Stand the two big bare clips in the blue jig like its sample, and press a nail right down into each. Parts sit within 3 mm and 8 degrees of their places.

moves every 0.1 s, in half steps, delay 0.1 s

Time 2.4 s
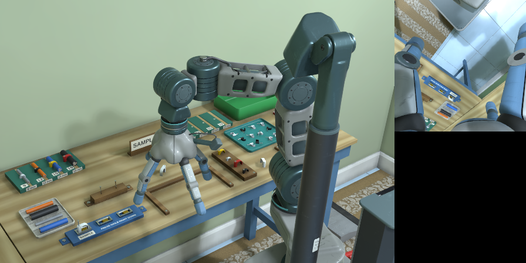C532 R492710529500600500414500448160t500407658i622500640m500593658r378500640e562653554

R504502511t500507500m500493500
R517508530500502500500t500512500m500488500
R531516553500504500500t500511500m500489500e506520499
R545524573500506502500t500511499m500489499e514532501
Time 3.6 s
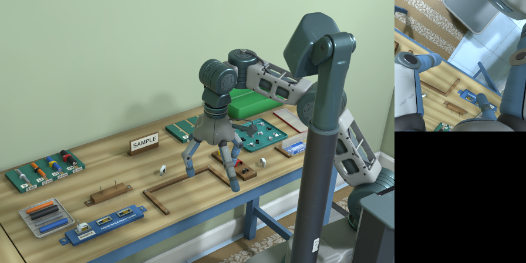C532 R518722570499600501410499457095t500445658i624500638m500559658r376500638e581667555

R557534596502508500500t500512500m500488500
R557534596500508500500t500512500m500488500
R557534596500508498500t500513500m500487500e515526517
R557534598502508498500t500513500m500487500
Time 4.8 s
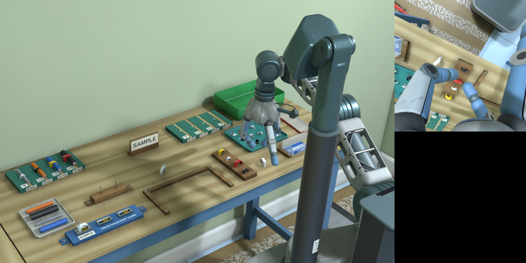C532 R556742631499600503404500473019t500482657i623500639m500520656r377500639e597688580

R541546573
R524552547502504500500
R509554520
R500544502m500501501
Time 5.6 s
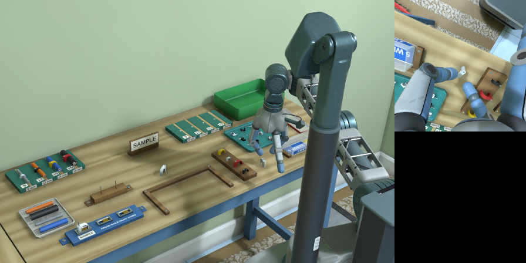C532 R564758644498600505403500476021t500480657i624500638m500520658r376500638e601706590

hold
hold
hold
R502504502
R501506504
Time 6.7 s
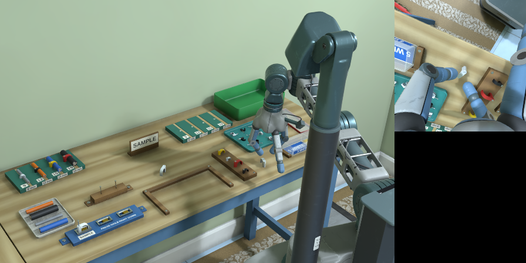C532 R564758644499600505403500476021t500480657i624500638m500520658r376500638e601706590

R496534499500508500500
R498532502
R500528502
R500522502500500500500
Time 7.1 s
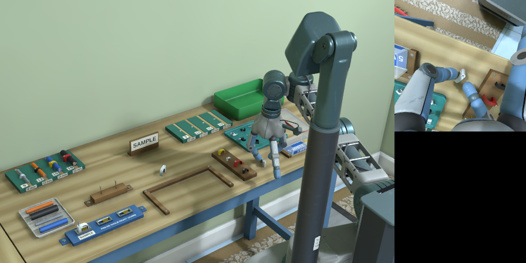C532 R563764644499600505402500481021t500480657i624500638m500520658r376500638e600712590

R502514500
hold
hold
hold
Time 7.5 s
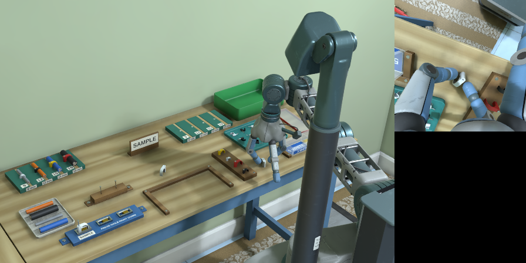C532 R563767644499600505402500481021t500480657i624500638m500520658r376500638e600715590

Rt500504500m500495500
hold
Rt500504500m500495500
Rt500504500m500495500
Rt500504500m500495500
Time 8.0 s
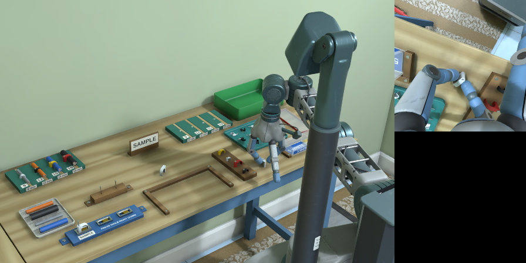C532 R563767644499600505402500481012t500485657i624500638m500515658r376500638e600715590

Rt500505500m500495500
Rt500501500m500498499
Rt500503498i498500502m500494496r502500502
Ri494500505m500493495r506500505
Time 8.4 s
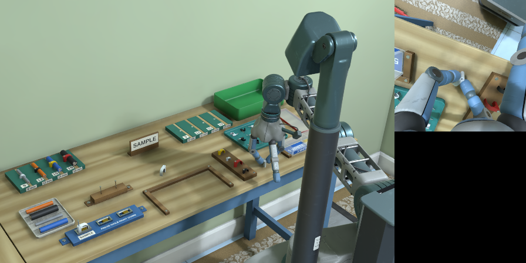C532 R563767644499600505402500481007t500487658i624500638m500513658r376500638e600715590

Rt500505498i493500506m500492497r507500506
Ri493500506m500493497r507500506
Ri493500505r507500505
Rt500504498i494500505r506500505
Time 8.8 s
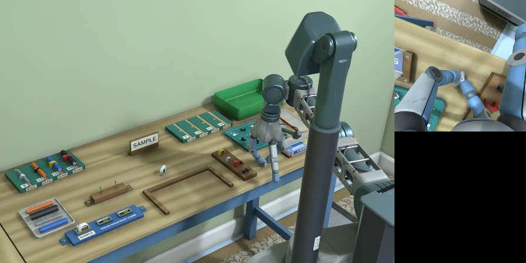C532 R563767644499600505402500481005t500488658i617500644m500512658r383500644e600715590

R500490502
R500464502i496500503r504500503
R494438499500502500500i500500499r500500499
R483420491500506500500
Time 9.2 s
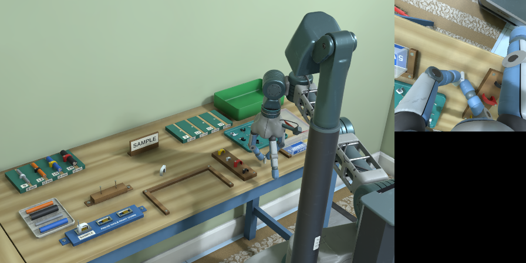C532 R563761644499600505402500481005t500488657i611500649m500512658r389500649e600711589

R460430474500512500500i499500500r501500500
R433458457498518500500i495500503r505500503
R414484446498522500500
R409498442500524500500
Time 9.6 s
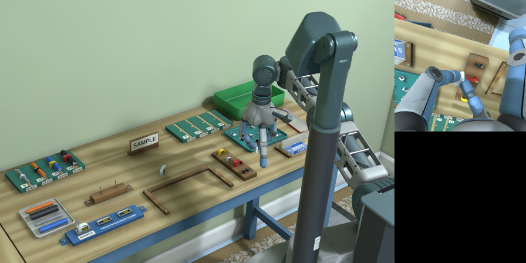C532 R551749637500600505400500492004t500488657i609500649m500511657r391500649e595697586

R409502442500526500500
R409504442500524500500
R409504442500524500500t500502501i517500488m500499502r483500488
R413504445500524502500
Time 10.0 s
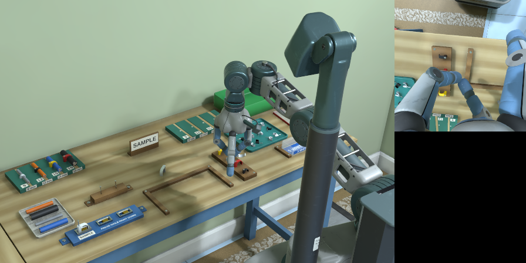C532 R531748624501600505401500511000t500490656i608500650m500507655r392500650e584697580

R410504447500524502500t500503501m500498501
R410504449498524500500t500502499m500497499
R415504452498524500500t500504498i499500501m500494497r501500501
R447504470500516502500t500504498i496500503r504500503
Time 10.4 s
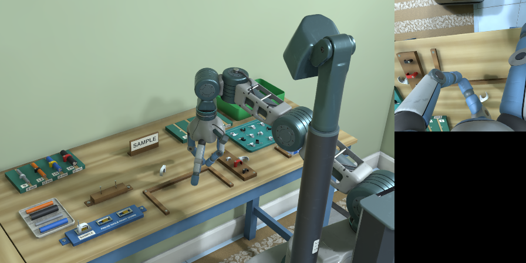C532 R511748611502600505404501529000t500491658i623500639m500508658r377500639e572697576

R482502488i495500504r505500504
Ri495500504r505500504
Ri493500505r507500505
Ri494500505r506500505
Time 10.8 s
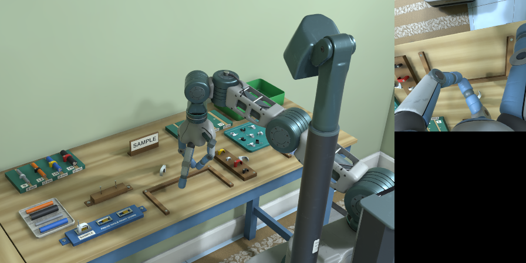C532 R507748608501600505406500534000t500492658i618500643m500507658r382500643e568697575

R497502508t500502498m500496497 B500500500
R482502523t500498499i502500499m500501499r498500499
R466502541498500500500t500491500i508500494m500509500r492500494
R449504558496498501500t500488500i508500493m500513500r492500493
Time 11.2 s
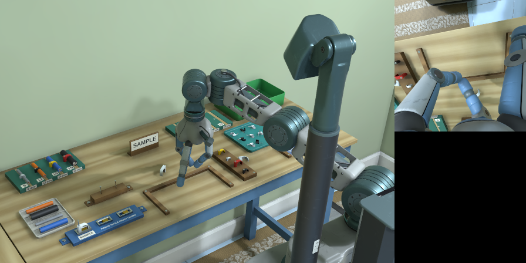C532 R504748611501600505406500533000t500490657i615500646m500508657r385500646e566697577

R438504570i507500494r493500494
R434502573498498502500t500496500i505500496m500506500r495500496
R436506572498498502500
R443516565498498502500
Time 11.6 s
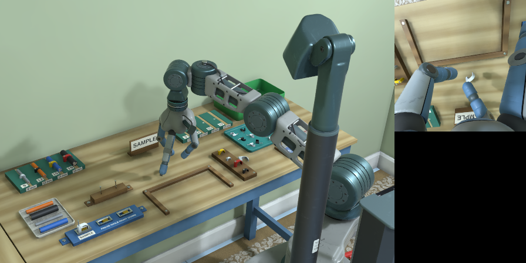C532 R491748625501600501405500532021t500480657i623500639m500520657r377500639e554694589

R456528551
R474540532
R491544517
R501540508500500502500
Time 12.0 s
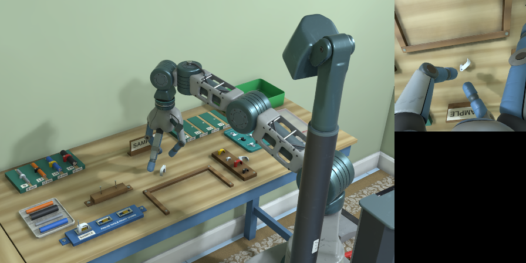C532 R483755634501600500405501531021t500480657i624500638m500520657r376500638e544696596

R501528504
R500516502
hold
hold
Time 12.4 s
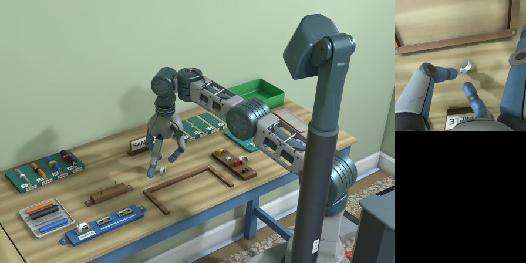C532 R483760634500600500405500531021t500480657i624500638m500520657r376500638e544702597

hold
R502502502
R500504500
R497514495
R494524491
R493528493500498500500
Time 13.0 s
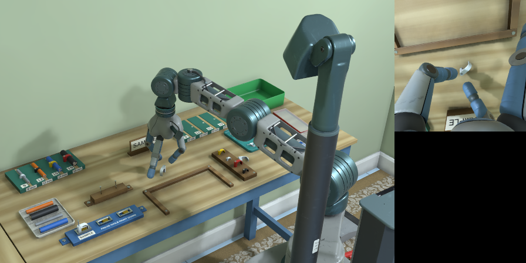C532 R483761633500600500405500531021t500480657i624500638m500520657r376500638e544703596

R496528497
R500526500
R500522502
hold
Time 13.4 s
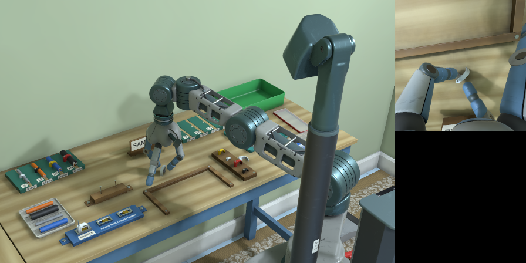C532 R482766632500600500405500531021t500480657i624500638m500520657r376500638e543709596

hold
hold
hold
Rt500504500m500496500
hold
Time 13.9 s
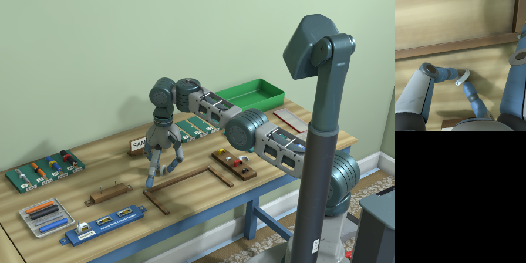C532 R482767632500600500405500531021t500480657i624500638m500520657r376500638e543710596

Rt500504500m500496500
Rt500504500m500495500
Rt500504500
Rt500505500m500495500
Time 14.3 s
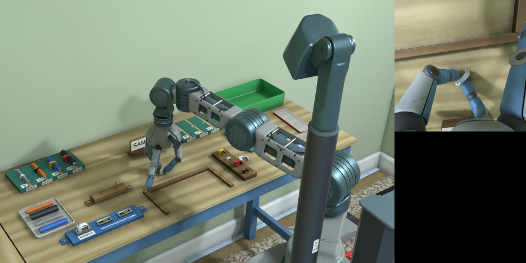C532 R482767632500600500405500531010t500486657i624500638m500514657r376500638e543710596

Rt500505500m500495500
Rt500501499m500497498
Rt500503498i497500503m500493496r503500503
Rt500503497i495500505r505500505
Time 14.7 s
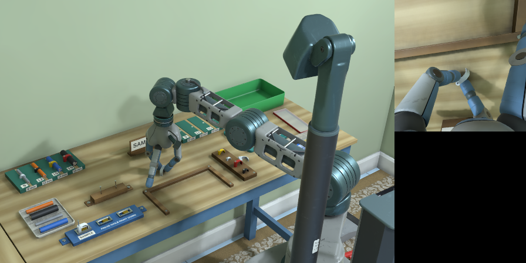C532 R482767632500600500405500531006t500488658i624500638m500513658r376500638e543710596

Rt500505498i493500506m500493497r507500506
hold
Ri496500503r504500503
Ri496500503r504500503
Ri496500503r504500503
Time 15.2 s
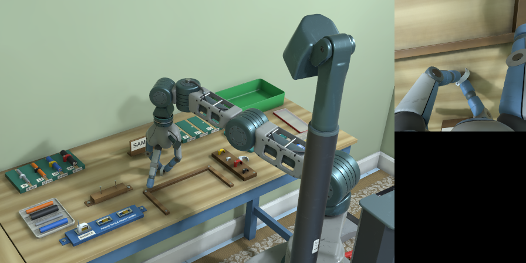C532 R482767632500600500405500531005t500488657i616500645m500512658r384500645e543710596

R502496502i495500503r505500503
R502474502
R500446500500498500500i496500502m500492496r504500502
R493424493500490500500i496500503r504500503
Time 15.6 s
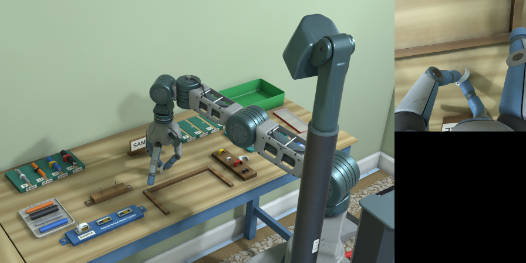C532 R482763632500600500405500530005t500488657i611500648m500512658r389500648e544708596

R487422481500476500500
R476446463500456500500
R469476449498442498500
R464496442498436498500i500500499r500500499
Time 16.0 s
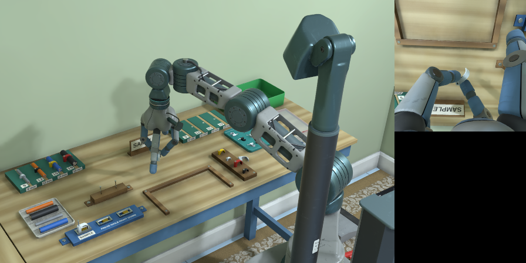C532 R479750627499600501401499512005t500488658i608500651m500512658r392500651e542693593

R464504442500434500500
R466502443500434502500
R466504443498436500500i500500501r500500501
R464504442498436500500
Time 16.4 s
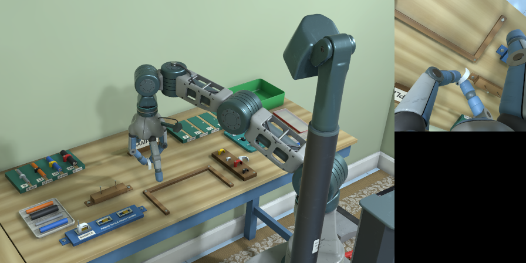C532 R470748613500600501409500458005t500488658i607500650m500512658r393500650e537693589

R466504443500436500500
R468504443500436500500i503500498r497500498
R466504443498436500500i506500495r494500495
R464504442498436500500
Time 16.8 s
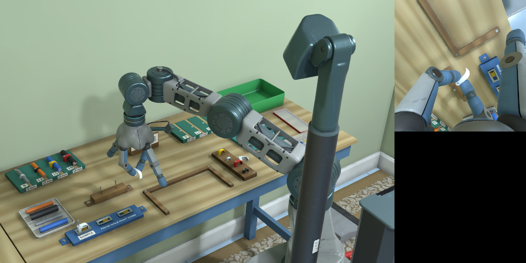C532 R462749600500600501439500420005t500488658i609500650m500512658r391500650e530693585

R466502443500436500500
R466502443500436500500
R466504443498436500500
R466504443498436500500
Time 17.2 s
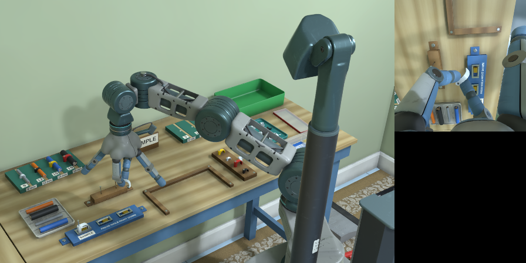C532 R454749587500600500484500401005t500488658i614500647m500512658r386500647e522693580

R466504443500436500500
R468502443500436502500
R468508443500438502500
R471520450500444500500
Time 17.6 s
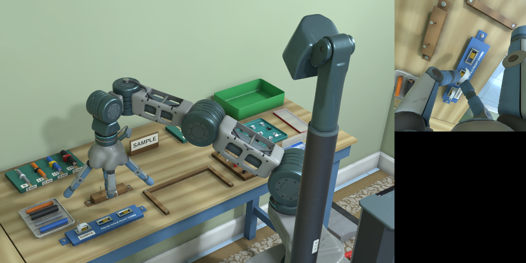C532 R447749576500600500527500404005t500488658i614500647m500512658r386500647e513692575

R477534461500454500500
R488546479500474500500
R499550494500490500500
R502544500
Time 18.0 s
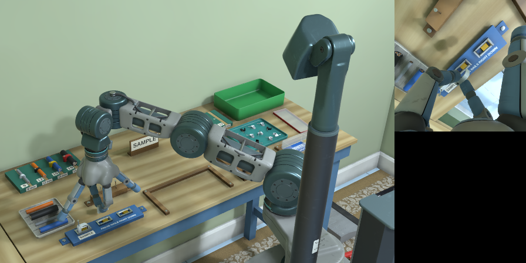C532 R441756567500600500558500418005t500488658i614500647m500512658r386500647e506698571

R502532502
R502518502
hold
R504502503
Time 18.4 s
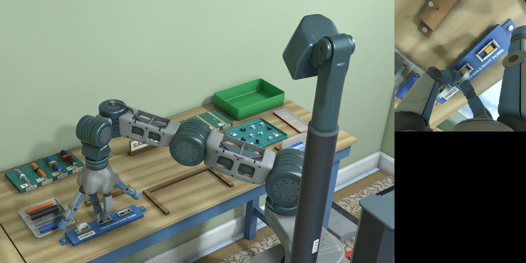C532 R441761567500600500558500419005t500488658i614500647m500512658r386500647e505705571

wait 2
R504504501
R506506501500498500500
R506506503e494506487
R504506503e497506485
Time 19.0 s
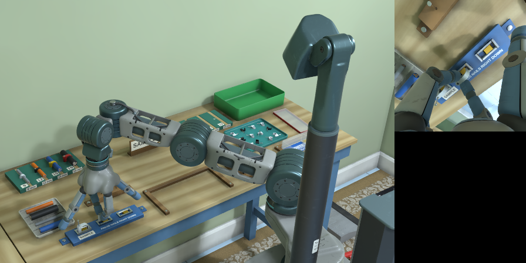C532 R442761566500600500558500419005t500488658i614500647m500512658r386500647e505705571

R504508503
R502512502
R502512502
R502512502
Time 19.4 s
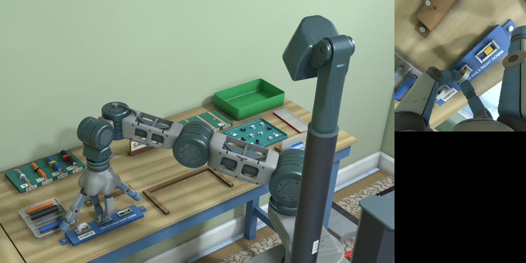C532 R442763567500600500559500419005t500488658i614500647m500512658r386500647e507707571

R502510502
hold
hold
hold
hold
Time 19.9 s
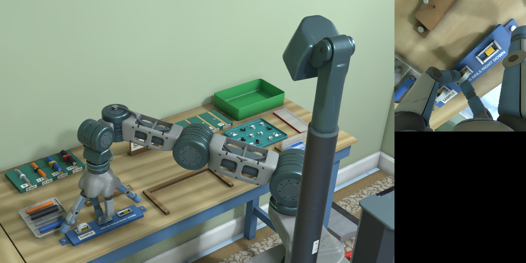C532 R442764567500600500559500419006t500488658i614500647m500512658r386500647e507708571

Rt500502499m500496498
Rt500499500m500501500
Rt500498500m500502500
Rt500496500m500504500
Rt500493500i503500498m500507500r497500498
Ri506500495r494500495
Ri506500495r494500495
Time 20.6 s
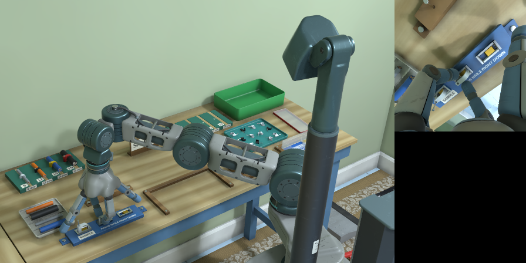C532 R442764567500600500559500419017t500482658i615500646m500518658r385500646e507708571

Ri506500495m500501500r494500495
Ri505500495r495500495
Ri504500496
hold
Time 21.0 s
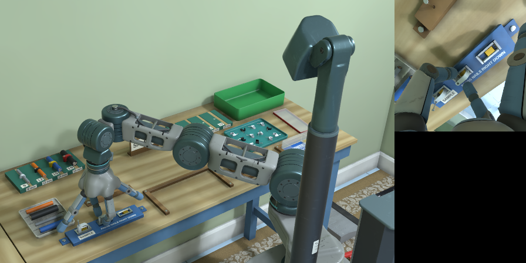C532 R442764567500600500559500419021t500480658i622500640m500520658r378500640e507708571

hold
R502484502i501500499r499500499
R502464502
R502458502
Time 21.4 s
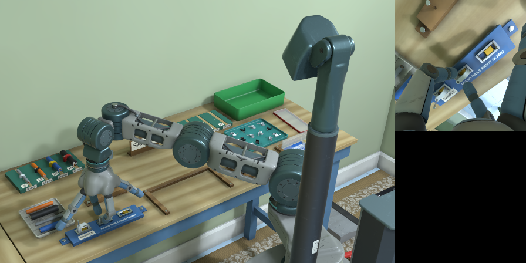C532 R442761567500600500559500419021t500480658i624500638m500520658r377500639e507707571

R502462502
R504470503
R504478501
R502490502
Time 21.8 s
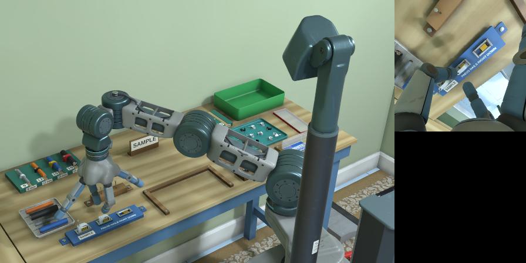C532 R442753567500600500559500419021t500480658i624500638m500520658r376500638e507698570

hold
hold
hold
Rt500497501i499500502m500504501r501500501
Rt500479506i492500508m500521506r508500507
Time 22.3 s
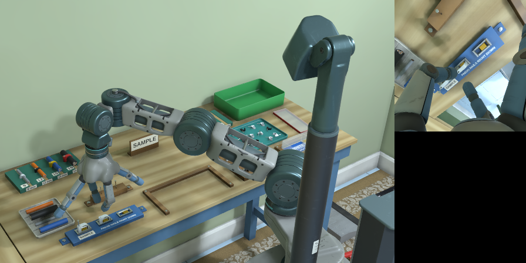C532 R442752567500600500559500419021t500480658i624500638m500520658r376500638e507696570

Rt500456506i481500514m500547506r519500513
Rt500446502i474500517m500562500r526500516
Rt500454496i477500513m500554494r523500513
Rt500468493r514500507
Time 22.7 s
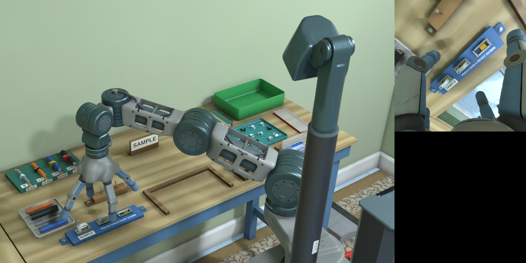C532 R442752567500600500559500419104t500438665i608500651m500561665r393500650e507696570

hold
Rt500493497
hold
R514502511500506500500t500505500i494500500m500496500r506500500
